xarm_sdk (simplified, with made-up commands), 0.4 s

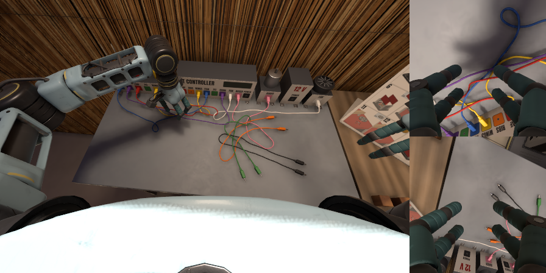R 260 -423 213, 0 0 -100, -30 96 0, 40, tips 18 -28 131, 19 28 131, -19 28 131, -19 -29 131. L 458 105 87, 1 0 -100, 63 78 1, 40, tips 18 28 131, 19 -29 131, -19 -28 131, -19 28 131. Base. Head 0 63. Camera 115 -2 543, 45 0 -89, 0 -100 0
right.set_servo_cartesian([260.1, -422.8, 213.2, -180.0, 0.1, -162.8])
right.set_gripper_position(303)
right.move_thumb(18.4, -28.3, 130.9)
right.move_index(18.6, 27.7, 131.0)
right.move_middle(-18.6, 28.3, 131.2)
right.move_ring(-18.6, -28.6, 130.8)
left.set_servo_cartesian([457.5, 105.1, 87.1, 179.5, 0.3, 140.9])
left.set_gripper_position(306)
left.move_thumb(18.4, 27.9, 131.1)
left.move_index(18.6, -28.6, 130.7)
left.move_middle(-18.6, -28.2, 130.9)
left.move_ring(-18.6, 28.1, 130.8)
base.move(0.0, 0.0, 0.0)
head.move(-0.1, 63.1)

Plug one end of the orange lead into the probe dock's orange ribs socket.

right.set_servo_cartesian([260.1, -422.6, 213.3, -180.0, 0.1, -162.8])
right.set_gripper_position(306)
right.move_index(18.6, 28.0, 131.1)
right.move_middle(-18.6, 28.4, 131.5)
right.move_ring(-18.6, -29.1, 130.6)
left.set_servo_cartesian([453.7, 97.9, 87.3, 179.6, 0.1, 140.4])
left.set_gripper_position(311)
left.move_thumb(18.3, 28.1, 131.2)
left.move_index(18.6, -28.5, 130.7)
left.move_middle(-18.6, -28.1, 130.9)
left.move_ring(-18.6, 28.0, 130.9)
